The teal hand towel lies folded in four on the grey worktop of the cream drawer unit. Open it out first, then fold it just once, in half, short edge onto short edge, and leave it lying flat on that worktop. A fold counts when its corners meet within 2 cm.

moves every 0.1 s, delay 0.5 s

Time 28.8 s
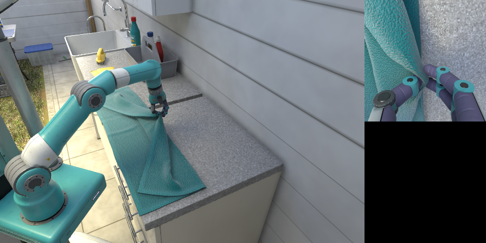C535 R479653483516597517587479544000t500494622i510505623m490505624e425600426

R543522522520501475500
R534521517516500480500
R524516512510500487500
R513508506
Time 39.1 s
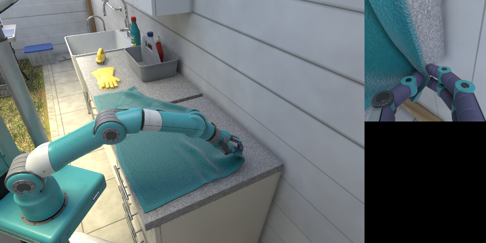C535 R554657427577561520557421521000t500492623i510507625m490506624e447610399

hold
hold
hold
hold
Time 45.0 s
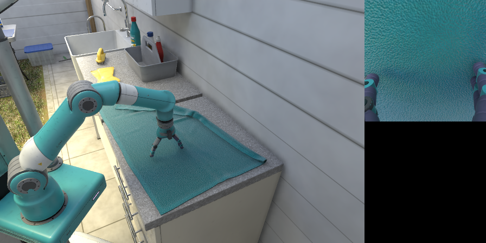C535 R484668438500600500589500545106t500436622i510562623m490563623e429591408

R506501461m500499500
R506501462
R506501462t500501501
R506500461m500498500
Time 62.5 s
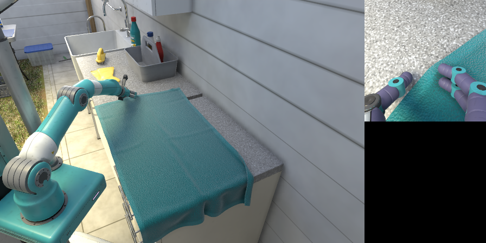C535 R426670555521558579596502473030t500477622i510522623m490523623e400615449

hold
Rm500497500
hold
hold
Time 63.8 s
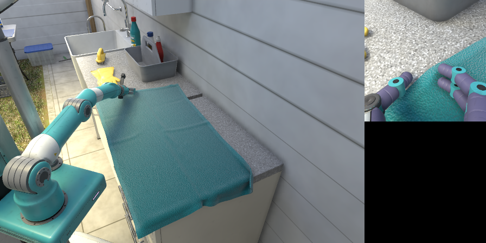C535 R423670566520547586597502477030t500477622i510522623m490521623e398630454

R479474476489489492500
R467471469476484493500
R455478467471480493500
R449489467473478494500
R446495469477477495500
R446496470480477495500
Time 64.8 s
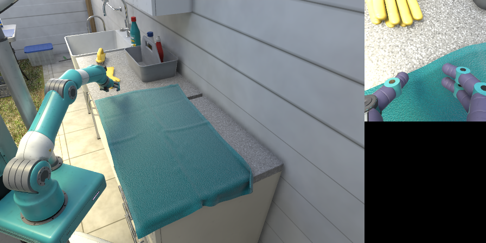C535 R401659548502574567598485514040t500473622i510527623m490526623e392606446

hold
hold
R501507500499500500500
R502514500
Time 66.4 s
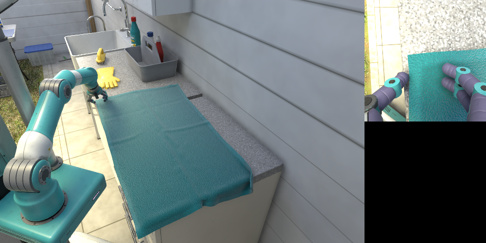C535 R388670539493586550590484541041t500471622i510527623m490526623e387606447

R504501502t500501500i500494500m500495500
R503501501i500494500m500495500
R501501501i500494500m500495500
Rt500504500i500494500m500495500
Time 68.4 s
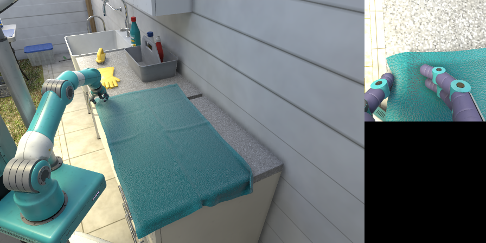C535 R392670541494584554590481540033t500455622i510500623m490505624e389607447

hold
Rt500534491i500496498m500494498
hold
hold
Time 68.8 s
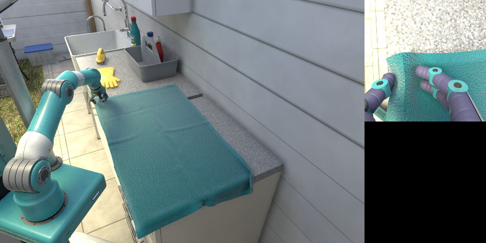C535 R391670541493584553590482540022t500458622i510493619m490497620e389607447

Rt500533490m500498499
Rt500534490
hold
hold
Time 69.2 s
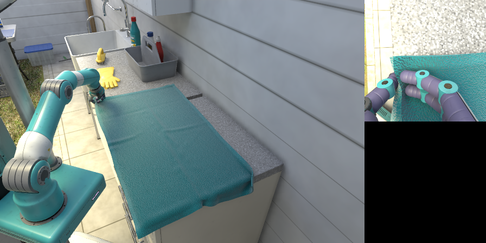C535 R389670540493585553590483541004t500464622i510481612m490483612e388607447

hold
hold
hold
hold
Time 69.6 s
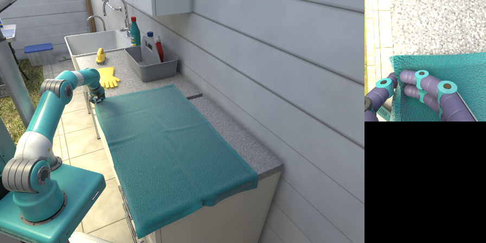C535 R390670540492585552590483541004t500463622i510480612m490482612e389607447

hold
hold
hold
hold
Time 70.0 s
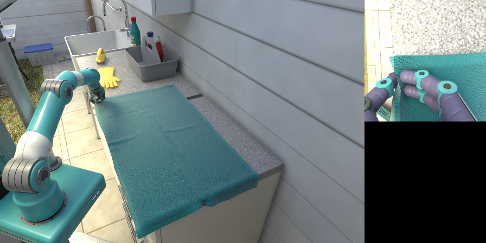C535 R390670540492585552590483541004t500463622i510480612m490482612e389607447

hold
hold
hold
hold
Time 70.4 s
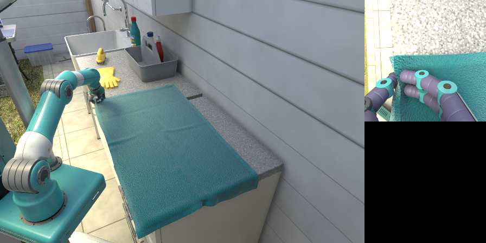C535 R390670540492585553590483541004t500463622i510480612m490482612e389607447

hold
hold
hold
hold
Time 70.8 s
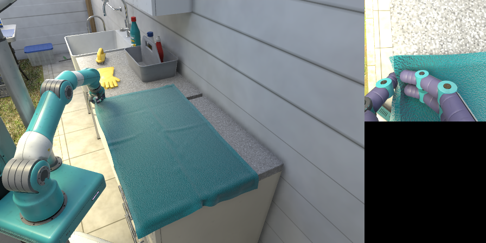C535 R390670540492585553590483541004t500463622i510480612m490482612e389607447

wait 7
R506498504
R505496502500501498500
R504491501500500499500
R504486500
R507480497t500529490m500497499
R507478496t500528489
R508476496501500499500m500495498
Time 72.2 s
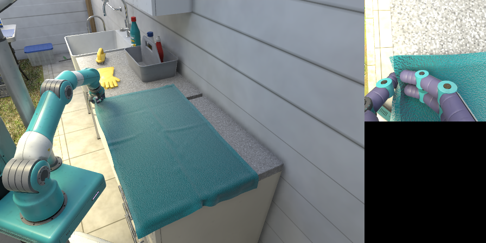C535 R389670540493585552590483541003t500464622i510480612m490482612e389607447

R510477497t500528488
R508480497
R507485498
R504492499
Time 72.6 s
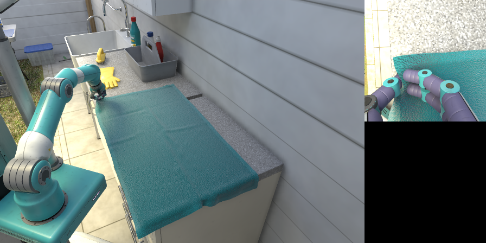C535 R392664540493585552590482540000t500472623i510483613m490485614e389605446

R502498499
hold
R501500499
R501500500
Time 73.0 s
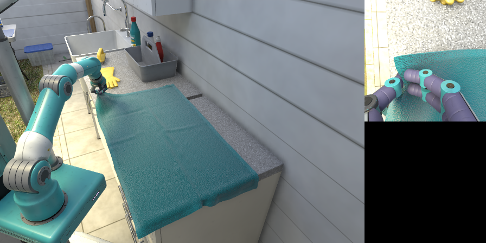C535 R395655538494585553589481540000t500472623i510484614m490485614e390601443

hold
hold
R508492498501504499500
R517482497501508498500
R528471495502512497500
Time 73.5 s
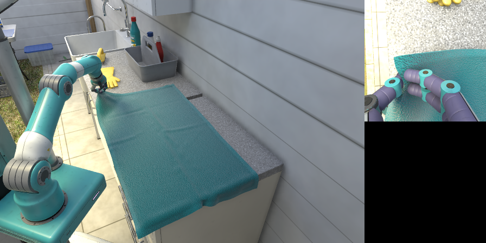C535 R396654538494585553590481540000t500472623i510484614m490485614e391601443

R537465493503516497500
R543466491504517498500
R547469489505516499500
R549474488506516501500
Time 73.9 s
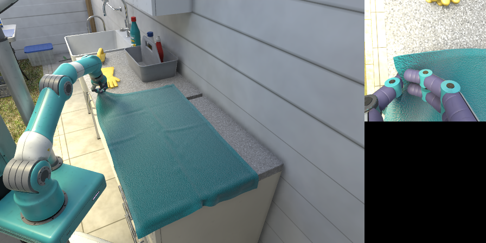C535 R397653538495584554590481538000t500472623i510484614m490485614e391600443

R550478486506516502500m500494496
R551482484505515502500
R552486482504515502500
R553490480504515502500
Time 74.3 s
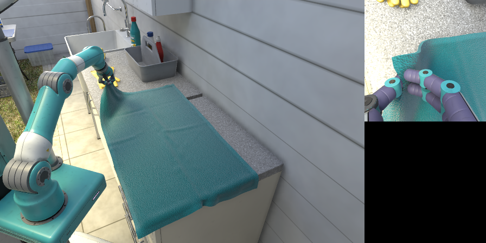C535 R412640535509582556595476518000t500472623i510484614m490485615e394596439

R553493478504516502500
R552497477503516503500
R550499475503515503500
R549500472502515502500
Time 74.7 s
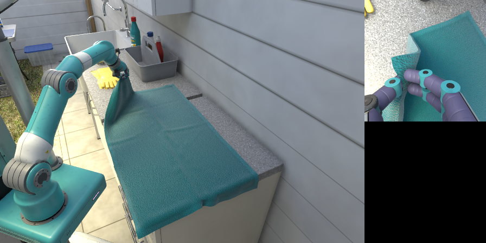C535 R433630530521578560597478495000t500473622i510484614m490486615e401592434

R547499468502515502500
R545500465501515504500
R542500462500516505500
R539500458499516505500
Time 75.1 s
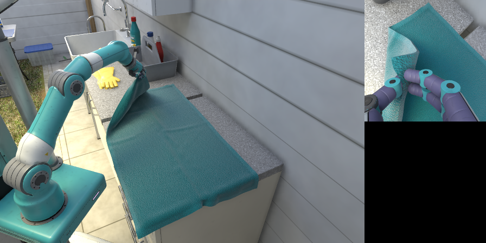C535 R456627521531576558595483472000t500473622i510484614m490486615e408592430

R536499456499515505500
R533499453499515505500
R529499451499516506500
R525499449498516507500
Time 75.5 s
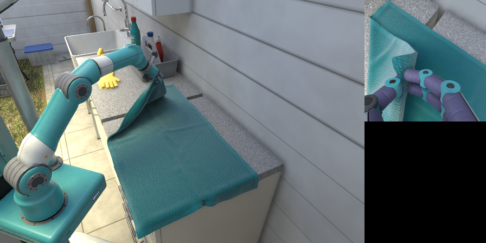C535 R474627510538575554588487455000t500473622i510484614m490486615e415592426

R522499448497516508500
R518500446497516509500
R513500445497516509500
R508501444496516511500
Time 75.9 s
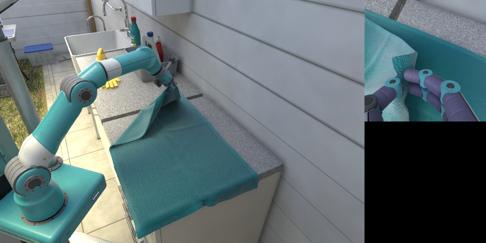C535 R492627490544579543575494434000t500473622i510484614m490486615e421591420

R504503444495516512500
R500507444494516514500
R495509444494516516500
R490512445494516518500
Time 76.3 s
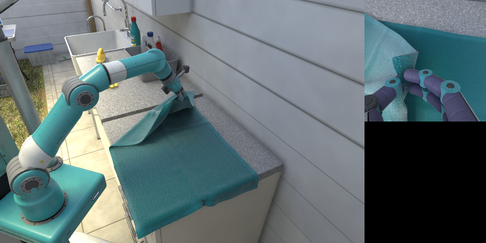C535 R502627468543585530558500419000t500473622i510484614m490486615e425589412

R487515446494516518500
R484517448494516518500
R482518449494516518500
R481519449496517512500
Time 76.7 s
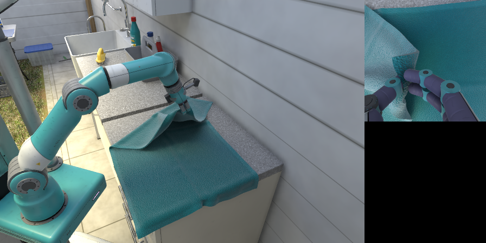C535 R504629444533593516538503407000t500473622i510484614m490486615e428588405

R479520450498517505500
R477520450499516501500
R477521451500516500500
R478523452500517500500
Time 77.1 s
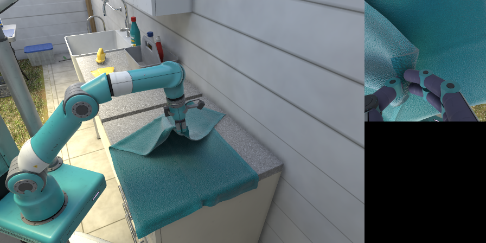C535 R498634421511599503514502401000t500473622i510484614m490486615e431588398

R478526454499517500500
R478529456499516500500
R478530459499516500500
R482525466499513500500
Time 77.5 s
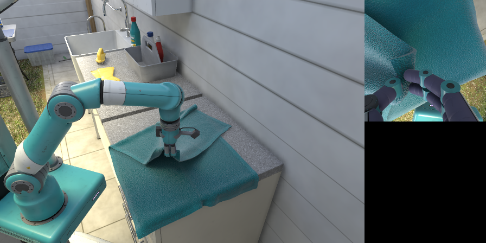C535 R490643399500600499490499400000t500473622i510484614m490487616e425582389

R487518475500510500500
R493510487
hold
R500500500499500501500
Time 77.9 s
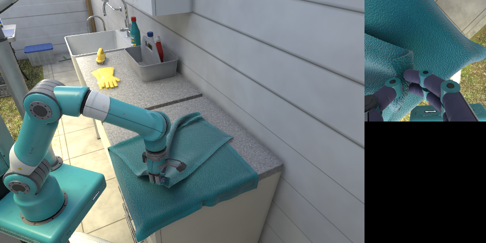C535 R481654380500600500467500406000t500473622i510484613m490487616e418577381

hold
hold
hold
hold
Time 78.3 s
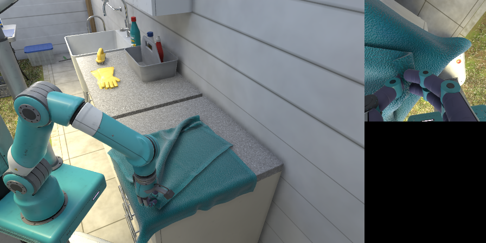C535 R475662369500600500453500412000t500473622i510484613m490487616e416576377

hold
hold
hold
hold
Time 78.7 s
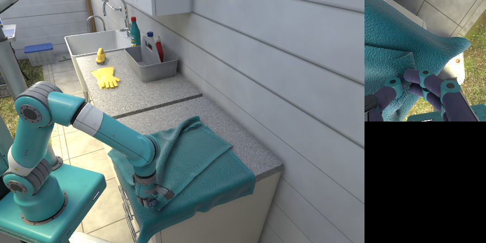C535 R475662369500600499453499412000t500473622i510484613m490487616e417576377

hold
hold
hold
hold
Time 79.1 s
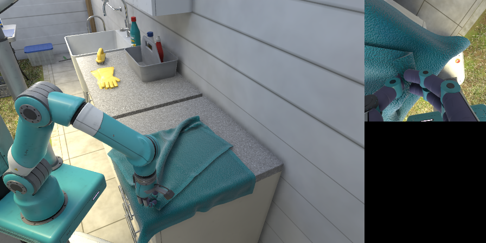C535 R475662369500600499453499412000t500473622i510484613m490487616e417576377

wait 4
R498505496
R496509492
R496507494t500520493i500508504m500505502
Rt500506498i500530510m500527508
R500500500t500495500i500541510m500538508
Rt500490500i500542506m500540504
Rt500489501i500527501m500526500
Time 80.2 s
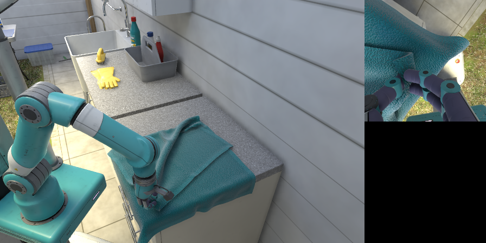C535 R474663368499600499453499412000t500473622i510484613m490487616e417576377

Rt500495501i500513500m500513500
hold
R500498499
R497488494
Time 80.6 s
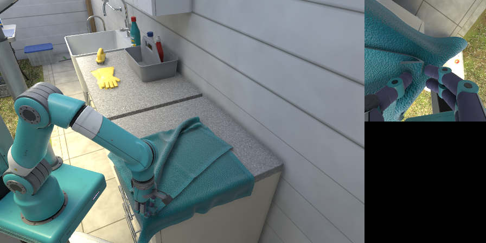C535 R474665367500600499453499412024t500475621i510513623m490513623e417577376

R496477491501499500500
R508467501502495500500
R524463516502491500500
R536468531502487501500
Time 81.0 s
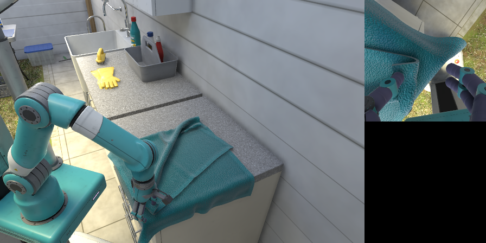C535 R474665367499600499453499412050t500467622i510531623m490532623e417577376

R542475540502484501500
R544485545503483500500
R545492548503483499500
R544500549503484497500
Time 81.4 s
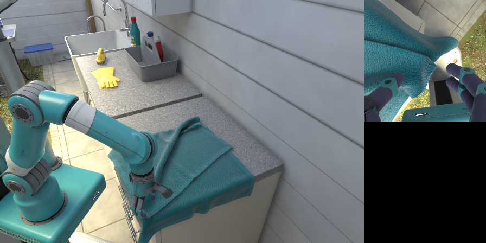C535 R476654366500600501457501410050t500467623i510531623m490532623e414575376

R543505550504484493500
R542509550504483486500
R541511549505483481500
R541511549506484478500
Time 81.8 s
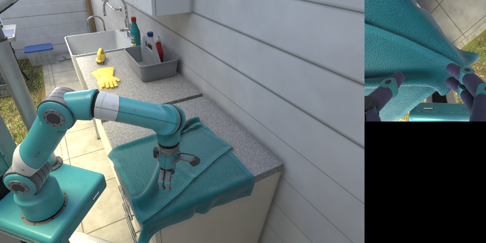C535 R493644383498600503478503402050t500467623i510531623m490532623e426582381

R542512549506485476500
R542512550506485475500
R541511550506485474500
R541512549506486472500
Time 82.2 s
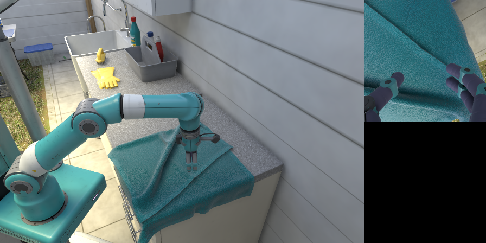C535 R508646401507599508500508400050t500467623i510531623m490532623e439595389

R540512547507487471500
R533510539506490474500
R524507528504493480500
R513504515502496488500
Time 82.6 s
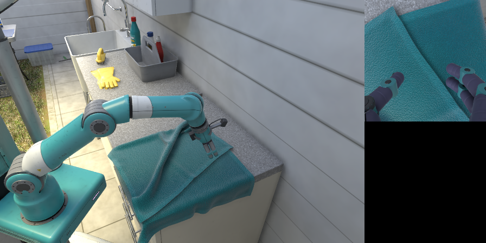C535 R528651425538590522529511405050t500467623i510531623m490532623e442600396

hold
R501501501
hold
R501502500
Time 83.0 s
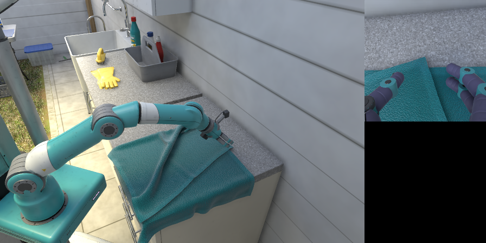C535 R542655443562570536547504412050t500467623i510531623m490532623e445607401

R500507501
R500513502501499501500
R500519503
R501522502500499501500
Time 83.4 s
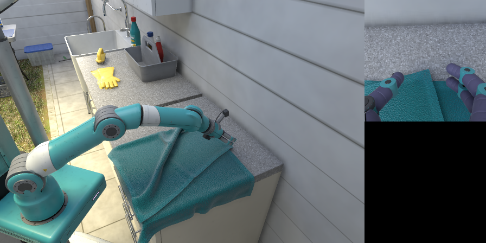C535 R545655445566565539550502413050t500467623i510531623m490532623e446609403

R500521502
R499517501500499501500
R497511504
R496506507501500501500
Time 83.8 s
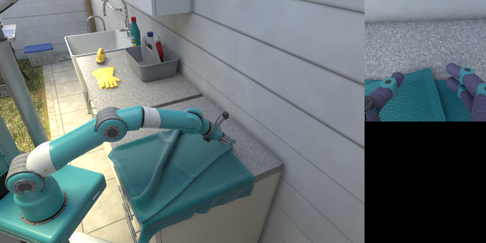C535 R545659446565565540550503414050t500467623i510531623m490532623e446610403

R496503508501500502500
R497501506
R498500503500499501500
hold
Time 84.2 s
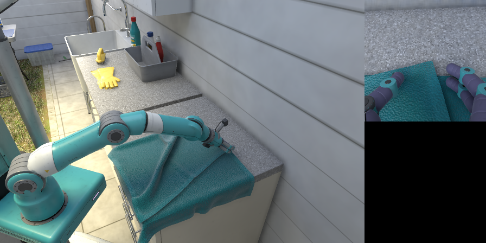C535 R545667447564566540551503414050t500467623i510531623m490532623e448614404

hold
Rt500504500i500496500m500496500
Rt500505500i500495500m500495500
Rt500505500i500495500m500495500
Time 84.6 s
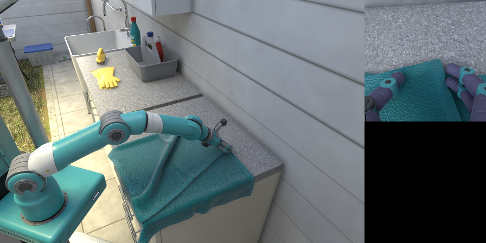C535 R543668450562567541551505414050t500467623i510531623m490532623e448615405

Rt500505500i500495500m500495500
Rt500506500i500495500m500494500
Rt500506500i500494500m500494500
Rt500506500i500494500m500494500
Rt500506500i500494500m500494500
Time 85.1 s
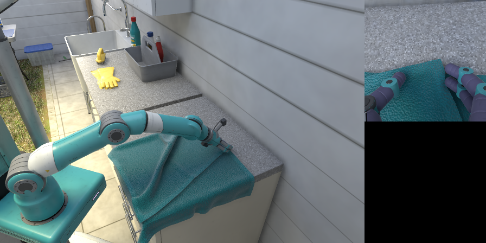C535 R543668450562567541552505415045t500470623i510529623m490530624e448615405

Rt500506500i500494500m500494500
Rt500506500i500494500m500494500
Rt500506500i500494500m500494500
Rt500506500i500494500m500494500
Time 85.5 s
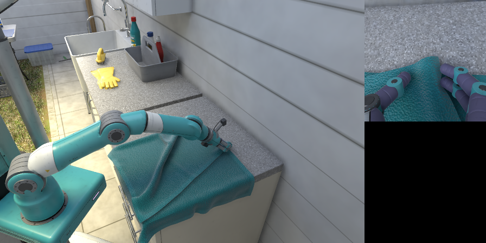C535 R543668450562567541552505415033t500476623i510523623m490524624e448615405

Rt500506500i500494500m500494500
Rt500506500i500494500m500494500
Rt500506499i500494499m500494499
Rt500506499i500494499m500493499
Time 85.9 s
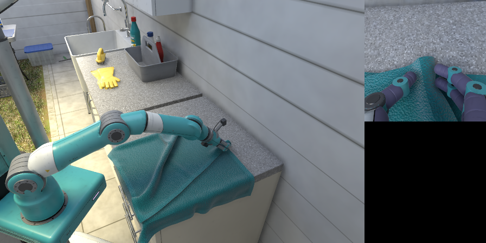C535 R543668450562567541552505415019t500483623i510517623m490517624e448615405

Rt500506499i500494499m500493499
Rt500502499
Ri500494500m500492499
Ri500493499m500496498
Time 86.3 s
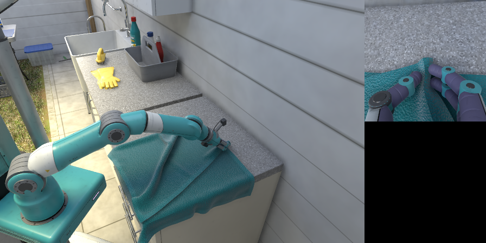C535 R543668450562567541552505415006t500490623i510510624m490511624e448615405

Ri500493499
Rt500514494i500490495m500488495
Rt500525486i500483490m500480490
Rt500532479i500477485m500474485
Ri500477485
